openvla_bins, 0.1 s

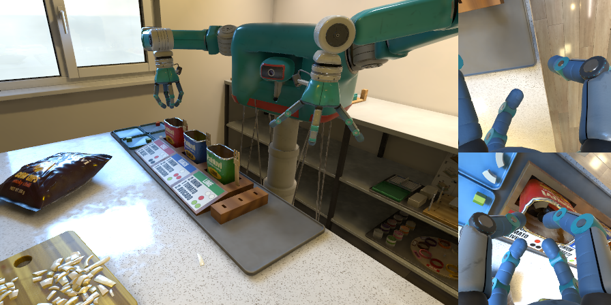R -209 -171 1029, 6 93 36, 40 31 -86, 27, tips 0 -21 123, 20 0 123, 0 20 123, -20 0 123. L 191 -39 658, -5 90 44, 33 -40 86, 40, tips 0 26 123, 95 0 110, 0 -26 123, -96 0 109. Base. Camera 449, 2 -91 -42

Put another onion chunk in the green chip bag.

121 126 138 128 142 133 57 128 128 128 128 128 128 128 128 128 128 128 128 128 128 128 128 128 128 80 128 128 128 128 128 128 128 128 128 128 128 128 128 128 128
